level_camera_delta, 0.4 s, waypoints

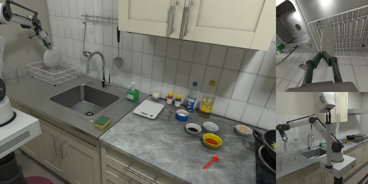R -769 398 1616, 40 91 6, -76 30 58, 4. Base. Camera 1571, 2 44 90, 100 -6 0

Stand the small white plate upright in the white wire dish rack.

R492554500500501500496 B500500500
